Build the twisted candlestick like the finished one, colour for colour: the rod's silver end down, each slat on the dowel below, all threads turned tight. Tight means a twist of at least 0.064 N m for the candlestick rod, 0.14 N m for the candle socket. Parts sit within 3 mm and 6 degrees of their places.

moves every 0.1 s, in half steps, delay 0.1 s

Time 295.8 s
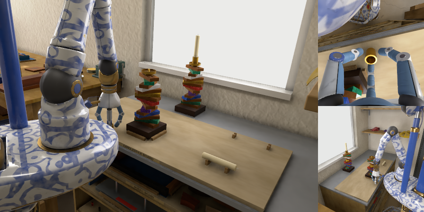C521 R461615486500600500483500599042t500471646i525514646m475515646e453477455

Rt500503501i498499501m502499501
Rt500505500i496498500m504498500
Rt500506500
Rt500506500i495497500m504498500
Rt500505500i496498500m504498500
Rt500505500i496498500m504498500
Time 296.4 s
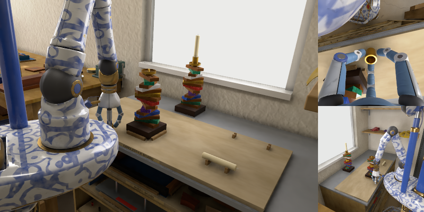C521 R461615486500600500483500599032t500478647i521512647m479512646e453477454

Rt500505500i495497500m504497500
Rt500500499m504497500
Rt500503499i497498499m502498499
Rt500509496i491495495m509495495
Rt500514494i485491491m515492491
Rt500515493i483490490m517490490
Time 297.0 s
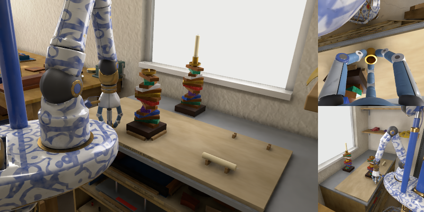C521 R461615486500600500483500599024t500481647i517510647m482510646e453477454

Rm516490491
hold
hold
R500486500
R500470500
R499444497500496500500
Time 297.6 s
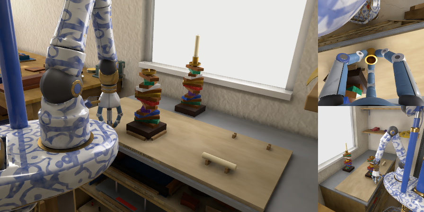C521 R461614486500600500483500599023t500481646i517509646m483510646e453477453

R501420498500490500500
R500400500500480500500
R500386500500470500500
R500380500499462502500
R500378500499458502500
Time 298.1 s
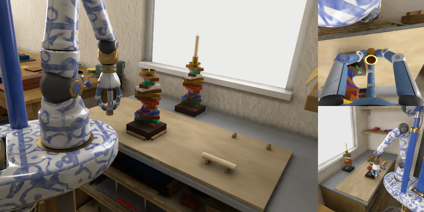C521 R461592485500600500470500595023t500481646i517509646m483510646e444470432

R502380501498456499500
R507380500498452499500e482502443
R519382503497448501500
R534388506497444501500
R557402508498440499500
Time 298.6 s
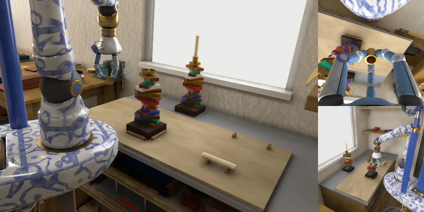C521 R463557486500600500430500571023t500481646i517509646m483510646e437470413

R577416510498438499500
R598438514498442499500
R609460516499452497500
R604474515499462497500
R589480513499472497500
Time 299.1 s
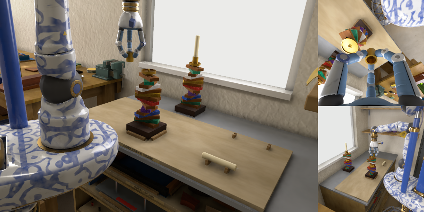C521 R483540489500600499405500532023t500481646i517509646m483510646e441469420

R566488509499482497500
R542492506499490497500i483491490m515489492
R518496502
R504498500
hold
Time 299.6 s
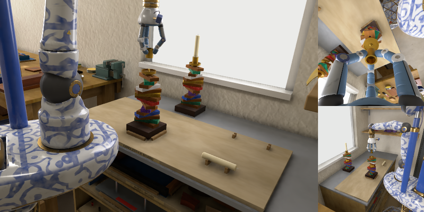C521 R498537491501600499401501517023t500481646i516510646m482510646e446470428

hold
R500510500501500498500
R499520497503500499500
R499532497504500498500
R501538498504500498500
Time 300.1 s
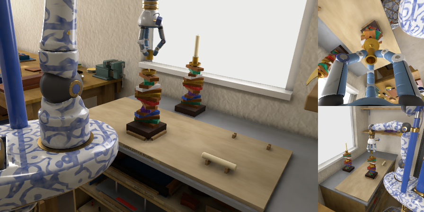C521 R498539491502600500401502517023t500481646i516510646m482509646e446470428

R500532500
R500524500
R500512500
R500504500i485490491m516491491
hold
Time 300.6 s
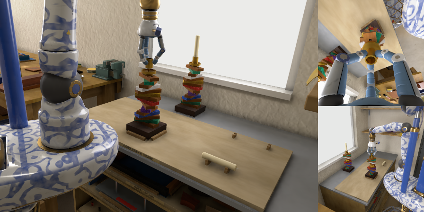C521 R499547491503600502401502517023t500481646i516510646m482509646e446470428

hold
hold
R500500500
R500504500
R500506500
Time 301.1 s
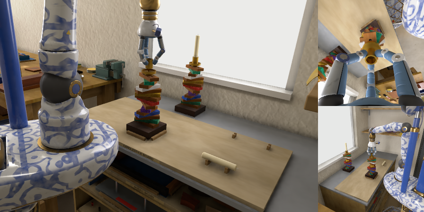C521 R498547491503600502401502517023t500481646i517509646m483510646e446470428

R500504500
R500504500
R500506500
R500506500
R500504500
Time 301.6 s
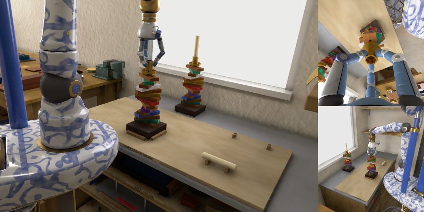C521 R498549491503600502401502517023t500481646i517509646m483510646e446470428

R501504498
R501498498
hold
hold
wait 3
R499498497500546500500
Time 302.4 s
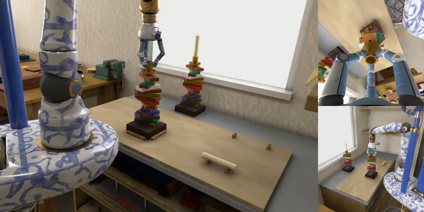C521 R498549491503600502401502517023t500481646i517509646m483510646e446470428

R499498497500592500500
R501498498500610500500
R501498498502612501500i484491491m515489491
R499498497502612501500
R498498499500612500500
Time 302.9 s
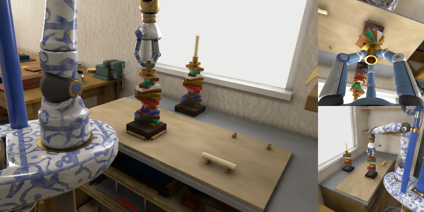C521 R498549491503600499446502584023t500482646i517510646m483511646e447470429

R500498500500614500500
R500498500502612501500
R499498497502612501500
R499498497500612500500
R501498498500612500500
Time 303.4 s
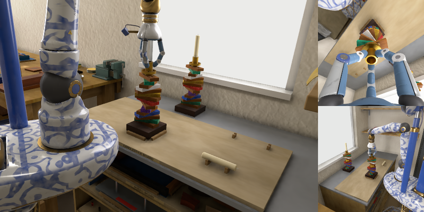C521 R498549491501600497545502589023t500482646i517510646m483511646e447470430

R501498498502610501500
R501498498502612501500
R501498498500612500500
R501498498500612500500
R501498498502610501500i482492491m514488492
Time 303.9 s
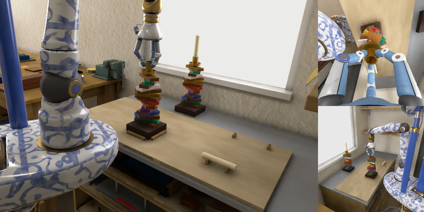C521 R498550491498600498600502498023t500482646i517509646m483511646e448470431

R501498498502614501500
R501498498500612500500
R499498497500612500500
R499498497500612500500
R499498497502612501500
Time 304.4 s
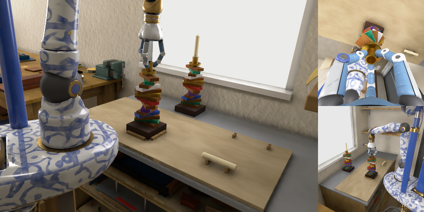C521 R498550491497600501557502418023t500482646i517510646m483510646e448470431

R501498498502610501500
R499498497500612500500
R499498497500604500500
R498498499500564500500
R500498500500524500500
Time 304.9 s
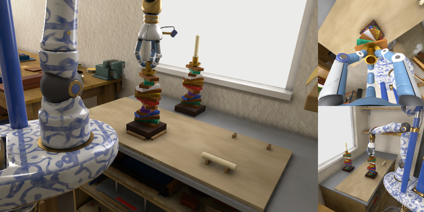C521 R498550491499600503465503406023t500481646i516510646m482509646e447470429

Ri484492492
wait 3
Rt500507497i492495496m508495496
Rt500499500i499500500m501500500
R498498499500498500500i501500500m499500500
R498500499500490500500t500499500i501501500m499501500
R500500500498454499500t500499500i501501500m498501500
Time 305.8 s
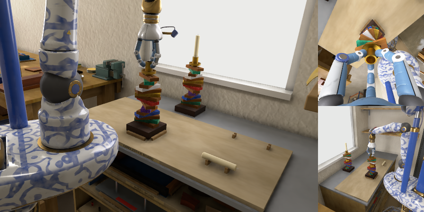C521 R498549491499600503462502407027t500479647i518510646m481510646e447470429

R500500500499414497500t500498500i502502500m498501500
R500500500498394496500t500494499i505503500m496503500
R500500500498392496500i504502500m497502500
R500500500497390498500t500497500
R500500500497390498500
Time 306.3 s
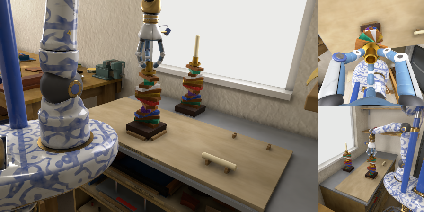C521 R498550491500600501533501406036t500474646i522513646m478512646e447470429

R500498500498390499500
R500498500500390500500
R501500498500390500500
R501500498498390499500
R500500500498390499500
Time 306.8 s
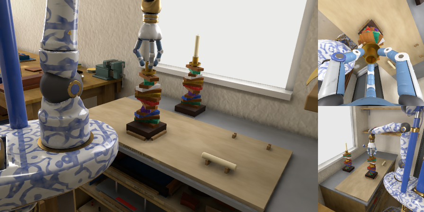C521 R498550491500600500599500488037t500473647i523513646m477513646e447470430

R499500502500390500500
R500500500500390500500
R500500500498392499500
R500500500498392499500
R500498500500390500500
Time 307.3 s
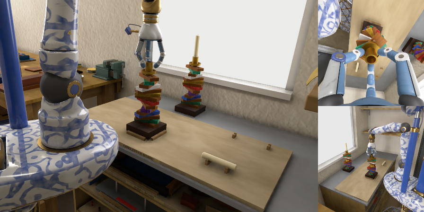C521 R498550491500600500563500578037t500473647i523513646m477513646e447470430

R500498500500392500500
R500500500498392499500
R500500500498390499500
R500500500500390500500
R501500498500390500500
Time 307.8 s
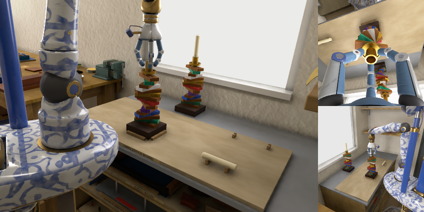C521 R498550491500600500467500594037t500473647i523513646m477513646e447470430

R501500498498392499500
R500500500498390499500
R497500501500390500500
R498498499500390500500
R500498500501390498500
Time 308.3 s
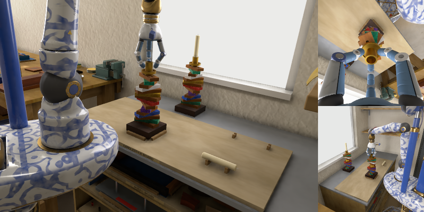C521 R498550491500600500402500522037t500473647i523513646m477513646e447470430

R500500500501392498500
R500500500498398499500
R500500500498434499500
R500500500
hold
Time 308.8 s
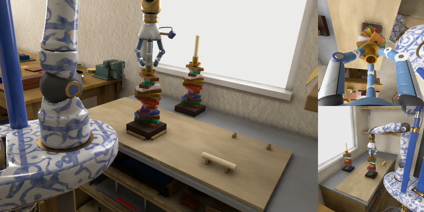C521 R498550491500600500415500447037t500473647i523513646m477513646e448470430

hold
R500498500t500503500i498499500m502499500
Rt500505500i496498500m504498500
Rt500505500
Rt500505500i496498500m504498500
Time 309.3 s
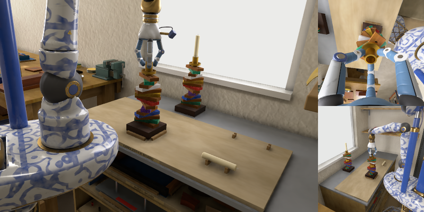C521 R498549491500600500416500446030t500478647i520512646m480511646e447470430

Rt500505500i496497500m504498500
R500498500500506500500t500501500i496497500m504498500
R500498500500544500500i496497500m500501500
R500500500502586501500t500507497i494496497m506496497
R500500500502606501500t500513494i487494493m513491493
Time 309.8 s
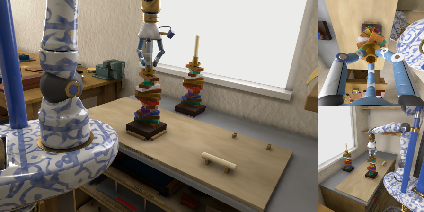C521 R498549491500600500403500475025t500479647i518509647m482511647e447470430

R500500500500610500500t500517492i481491489m519487489
R500500500500610500500
R500500500502610501500
R500498500502610501500m517487490
R500498500499610502500i481492490
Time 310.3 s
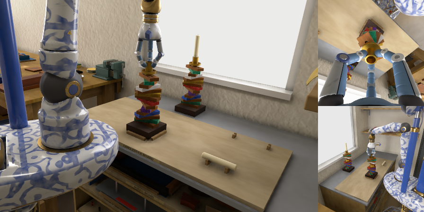C521 R498549491500600501422500562023t500481646i517509646m483511646e447470429

R500500500499608502500
R500498500502608501500
R500498500502610501500
R503500499500610500500
R503498499500610500500
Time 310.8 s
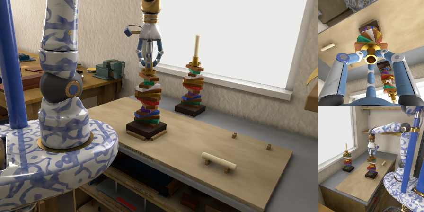C521 R498549491500600500510500599023t500481646i516509646m483510646e447470430

R501498498500612500500
R501500498502610501500
R501498498502610501500
R501498498500610500500
R501500498500610500500
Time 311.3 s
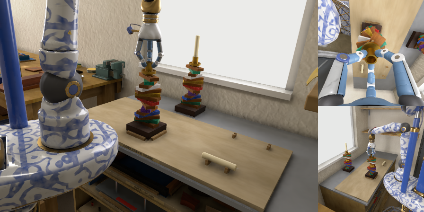C521 R498550491500600500594500534023t500481646i516509646m483510646e447470430

R501498498502612501500
R501498498502610501500t500515493m517486489
R501498498500610500500
R501498498500610500500
R501498498500610500500
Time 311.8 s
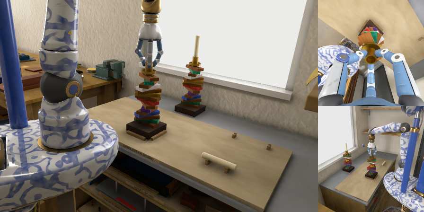C521 R498550491500600500578500438023t500481646i516509646m482510646e448470430

R499498497500610500500
R499500497500610500500
R499498497502610501500
R498498499502610501500
R498498499500602500500
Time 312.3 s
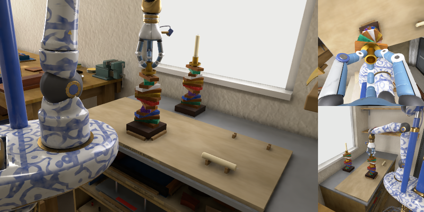C521 R498550491500600500498500400023t500481646i516509646m482509646e448470430

R498498499500566500500
R500498500500524500500
hold
hold
hold
hold
